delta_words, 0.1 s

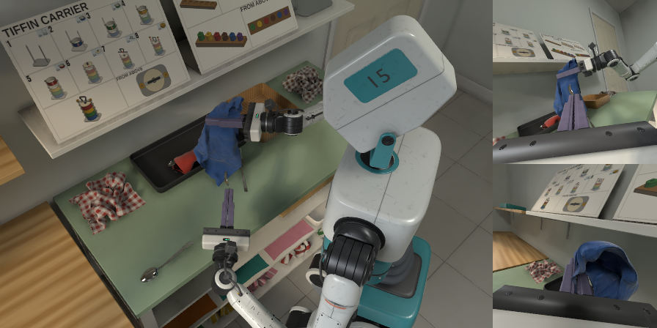R -110 903 1010, -98 10 16, 16 -3 99, 3. L -47 993 786, 3 -19 98, 100 7 -2, 2. Base. Camera 1942, 0 74 67, 100 0 0

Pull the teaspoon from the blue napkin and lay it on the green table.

R right 1 near 1 cw 1 close 3 L left 4 away 1 ccw 1 close 2
